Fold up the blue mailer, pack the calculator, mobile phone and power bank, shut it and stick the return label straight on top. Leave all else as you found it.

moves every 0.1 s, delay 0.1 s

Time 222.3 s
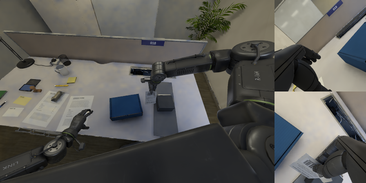C557 R516628330504591458492542590000t512532604i516540605m503542605r489538602l477567592e586549315 L428637289506591542488542410081t513509603i518414605m503412605r490411602l477414587e373566211

R429506485500496501500
R429506485500495501500
R429507485500495501500e432512515
R429507484500495501500m501496497e428504511
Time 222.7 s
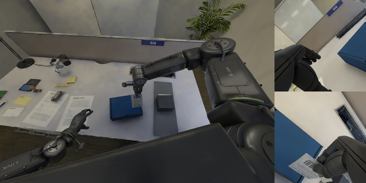C557 R492630325506590458487543590000t512532604i516540605m503542605r489538602l477567592e564553322 L428637289506591542488542410081t513509603i518414605m503412605r490411602l477414587e373566211

R442506486500496501500e437495506
R464503491e458496502
R484500496501499501500
hold
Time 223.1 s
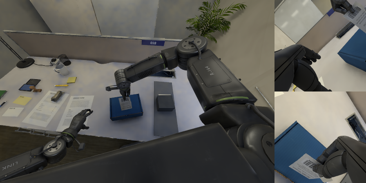C557 R478632322508590458484543589000t512532604i516540604m504542604r489538602l477567592e549552324 L428637289506591542488542410081t513509603i518414605m503412605r490411602l477414587e374566211

hold
hold
hold
hold
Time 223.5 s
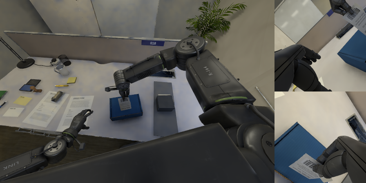C557 R477632322507591459484542589000t512532604i516540604m504542604r489538602l477567592e548552324 L428638289506591542488542410081t513509603i518414605m503412605r490411602l477414587e373566211

R502507497500504500500
R503516496500507499500
R501523505
R498525516
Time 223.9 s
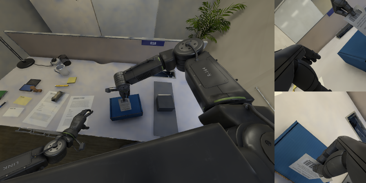C557 R477636322506591458489542590000t512532604i516540604m504542604r489538602l477567592e547555324 L428637289506591542488542410081t513509603i518414605m503412605r490411602l477414587e373566211

R497523521
R497520520
R499518516
R499516512
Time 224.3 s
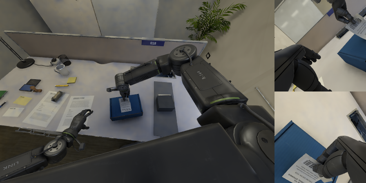C557 R476643328506590458490543590000t512532604i516540605m504542604r489538602l477567592e545560323 L428638289506591542488542410081t513509603i518414605m503412605r490411602l477414587e373566211

R500511507
hold
hold
hold
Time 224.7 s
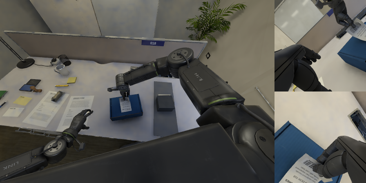C557 R476646330506591458489542590000t512532604i516540605m504542604r489538602l477567592e544562323 L428638289506591542488542410081t513509603i518414605m503412605r490411602l477414587e373566211

hold
R501504500500501500500i501492497m500495498
R501508501500502501500e498504499
Re496501500
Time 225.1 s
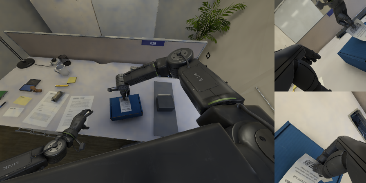C557 R475648330505591458490542590000t513532604i518540605m504542604r489538602l477567592e544563323 L428638289506591542488542410081t513509603i518414605m503412605r490411602l477414587e373566211

R502504501i499494498m500495497
hold
hold
hold
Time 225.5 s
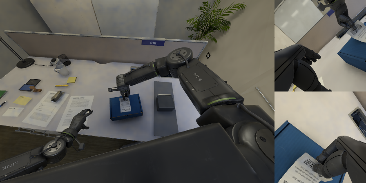C557 R476648331504591458491542590000t513532604i518540605m503541604r489538602l477567592e543562323 L428637289506591542488542410081t513509603i518414605m503412605r490411602l477414587e373566211

R501499499
hold
hold
R501498499
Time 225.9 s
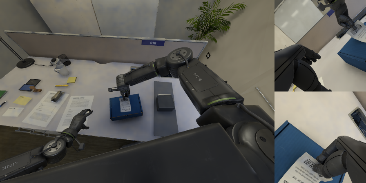C557 R476648331504591458491542590000t513532604i518540605m503541604r489538602l477567592e543562323 L428637289506591542488542410081t513509603i518414605m503412605r490411602l477414587e373566211

hold
hold
hold
R501503501500497501500
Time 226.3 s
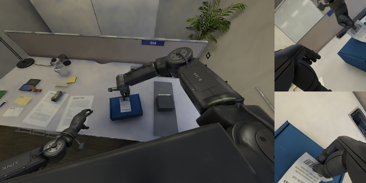C557 R476648331504591458491542590000t513532604i518540605m503541604r489538602l477567592e543562323 L428637289506591542488542410081t513509603i518414605m503412605r490411602l477414587e373566211

R501507502501495501500
R501509502502495501500
R501510500504497502500
R500509499508499502500
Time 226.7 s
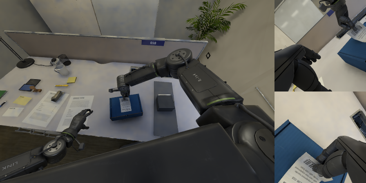C557 R476650331505591460486541590000t513532604i518540605m503541604r489538602l477567592e543563322 L428637289506591542488542410081t513509603i518414605m503412605r490411602l477414587e373566211

R501508498512500502500
R501507497513500502500
R502505496512500502500
R501503497508500502500
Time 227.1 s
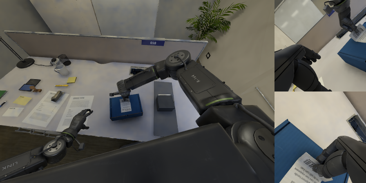C557 R476653331503596472485528595000t513532604i518540605m503541604r489538602l477567592e543565322 L428637289506591542488542410081t513509603i518414605m503412605r490411602l477414587e373566211

hold
R501501499502500501500
R501500499
hold
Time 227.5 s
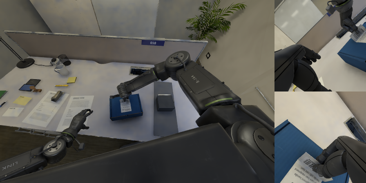C557 R475654331502597476485524596000t513532604i518540605m503541604r489538602l477567592e543565322 L428637289506591542488542410081t513509603i518414605m503412605r490411602l477414587e373566211

hold
Rt501509497i500497499m501498499
Rt500499500i500501500m500499500
Rm500501500r500501500l500501500
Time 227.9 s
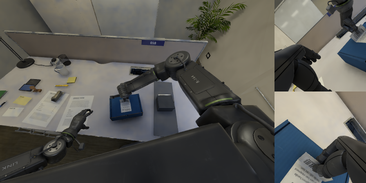C557 R476654331502597476485524596000t513532604i518540605m503541604r489538602l477567592e543565322 L428637289506591542488542410081t513509603i518414605m503412605r490411602l477414587e373566211

Rt500498500i500502501m499502500r500502500l500502500
Rt500499500i500503501m500503500r500503500l500503500
Rt500498500i500506502m500503500r500504500l500503500
Rt500492500i501515500m500510501r500515501l500506500
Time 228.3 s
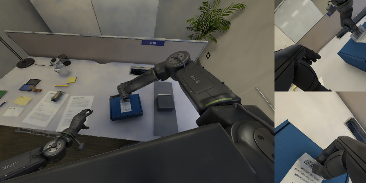C557 R476654331502597476485524596001t513529605i518542605m503544604r489541602l477570592e543565322 L428637289506591542488542410081t513509603i518414605m503412605r490411602l477414587e373566211

Rt500490500i500520500m500511501r500515500l500508499
Rt500493500i500520497m500511501r500513500l501505499
Rt500497500i499517497m500507501r500506499l501502499
Ri499511497m501504500r500503500
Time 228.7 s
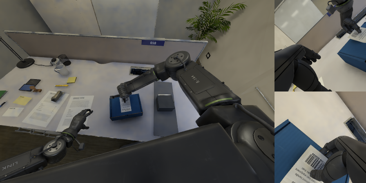C557 R475654331502597476485524596026t512521605i518562604m503556605r489556602l477576591e543565322 L428637289506591542488542410081t513509603i518414605m503412605r490411602l477414587e373566211

Ri499506499r500502500l500499501
R501499501503500500500t500495500i500503501m501506500r500505500l500501500
R500498502507499501500i501497503m500508500r500506500
R500498503511499502500t500496500i501495503m500507500l499500500
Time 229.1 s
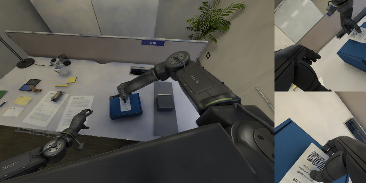C557 R475654332502598479484521596035t512518605i517568604m504562605r489561602l477577591e543565322 L428637289506591542488542410081t513509603i518414605m503412605r490411602l477414587e373566211

R500498503514499502500m500502500l500499500
R500498505515499502500m500499500e501511497
R499499507514499502500l500499500e502513497
R499501509514500502500l500498500
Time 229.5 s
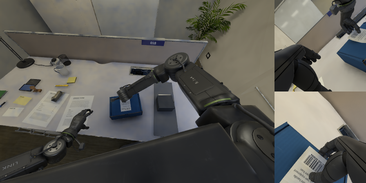C557 R475654334500600494483506598034t512516605i518563606m503563605r489563602l477575591e543568322 L428637289506591542488542410081t513509603i518414605m503412605r490411602l477414587e373566211

R499502510514500502500l500495501
R499504511513499502500
R498507511512499502500l500494500
R499507509509499501500e498514495
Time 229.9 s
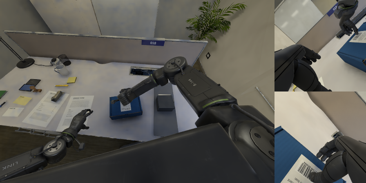C557 R474655338498600509482491598034t512516605i518563606m503563605r489563602l477570592e542572321 L428637289506591542488542410081t513509603i518414605m503412605r490411602l477414587e373566211

R500505506506500501500l499497500
Rl500497500
hold
hold
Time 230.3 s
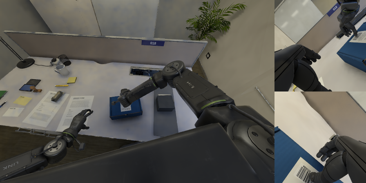C557 R474657340497599514482486597034t512516605i518563606m503563605r489563602l477566592e542575320 L428637289506591542488542410081t513509603i518414605m503412605r490411602l477414587e373566211

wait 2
R501500499
R501501499
hold
R502501496
R503501488
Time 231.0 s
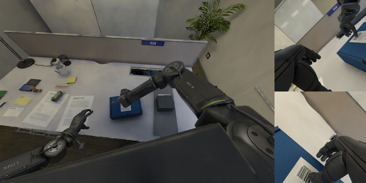C557 R474657340497599514482486597034t512516605i518563606m503563605r489563602l477565592e542575319 L428637289506591542488542410081t513509603i518414605m503412605r490411602l477414587e373566211

R505502481
R506503476
R506503475
R506503474t500496500
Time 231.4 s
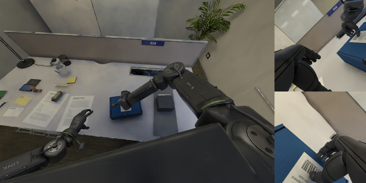C557 R475657334497599514482486597031t513519604i518563606m503563605r489563602l477565592e543577319 L428637289506591542488542410081t513509603i518414605m503412605r490411602l477414587e373566211

R506504474t500495500
R506504474t500494501
R505504474t499492501
R505504473t499491501
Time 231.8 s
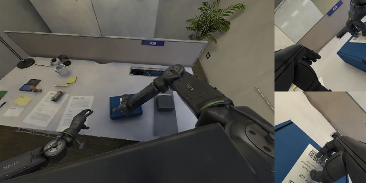C557 R476658327497599514482486597029t513521603i518563606m503563605r489563602l477565592e544579318 L428637289506591542488542410081t513509603i518414605m503412605r490411602l477414587e373566211

R505504478t499489501
R504504485t499488502
Rt499486502
Rt499485502
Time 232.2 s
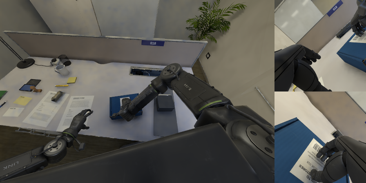C557 R477658321497599514482486597028t513522603i518563606m503563605r489563602l477565592e540576319 L428638289506591542488542410081t513509603i518414605m503412605r490411602l477414587e373566211

Rt499484502
Rt499484501
R500496499500500500500t499482501i500502500m500502500r500502500l500502500e493491502
R501480499t499475499i500508500m500508500r500508500l500508500e480463507
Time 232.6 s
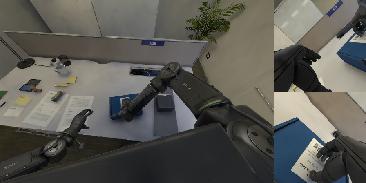C557 R477658320497599514482486597032t513518604i518563606m503563605r489563602l477565592e539575319 L428637289506591542488542410081t513509603i518414605m503412605r490411602l477414587e373566211

R505462499t499471497i500513500m500513500r500513500l500512499e478442510
R518452502t500485498i500516500m500517500r500515500l500514497e494437511
R533454504500500499500t501493499i500516499m500518500r500515500l500514495e516444510
R550466508t501498500i500511499m500515500r500513500l500511495e537459508
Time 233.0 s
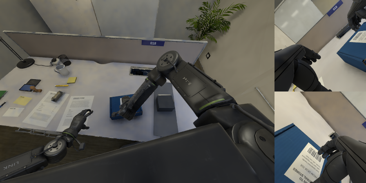C557 R480647320496599514482486597075t512490603i518578606m503578605r489578602l477579590e537557323 L428638289506591542488542410081t513509603i518414605m503412605r490411602l477414587e374566211

R560479510i500507499e549470506
R566488512i500505499r500506500e556476502
R567492512t500501500e565485497
R567493511e581497489
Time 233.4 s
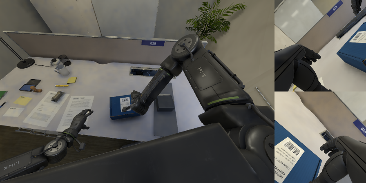C557 R499640324497599514482486597081t513489603i518588604m503590605r489589603l477587586e554548324 L428638289506591542488542410081t513509603i518414605m503412605r490411602l477414587e373566211

R567494510e593504480
R568494511e599509467
R565494510e595510456
R547496507e567509463
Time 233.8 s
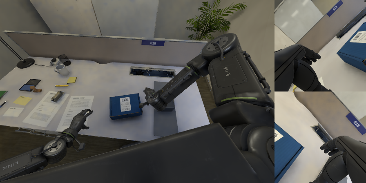C557 R520638328497599513482486597081t513490603i518589604m503590605r489590603l477587586e586550315 L428637289506591542488542410081t513509603i518414605m503412605r490411602l477414587e373566211

R526497503
hold
hold
hold
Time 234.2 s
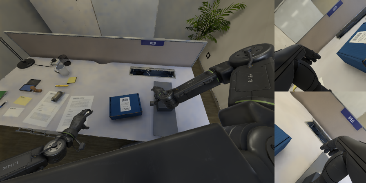C557 R529637330497599513482486597081t513490603i518589604m503590605r489590603l477587586e595551309 L428637289506591542488542410081t513509603i518414605m503412605r490411602l477414587e373566211

hold
hold
hold
hold
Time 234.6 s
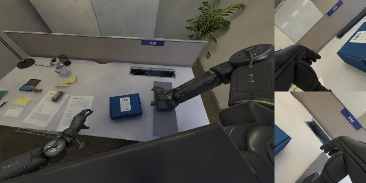C557 R529637330497599513482486597081t513490603i518589604m503590605r489590603l477587586e595551309 L428637289506591542488542410081t513509603i518414605m503412605r490411602l477414587e373566211

hold
hold
hold
hold
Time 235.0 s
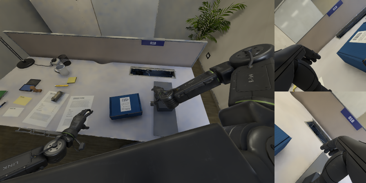C557 R529637330497599513482486597081t513490603i518589604m503590605r489590603l477587586e595551309 L428637289506591542488542410081t513509603i518414605m503412605r490411602l477414587e373566211

hold
hold
hold
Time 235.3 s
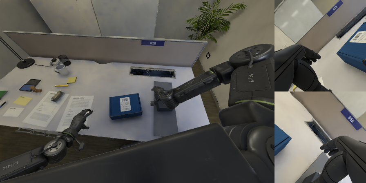C557 R529637330497599513482486597081t513490603i518589604m503590605r489590603l477587586e595551309 L428637289506591542488542410081t513509603i518414605m503412605r490411602l477414587e373566211

hold
hold
hold
hold
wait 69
done
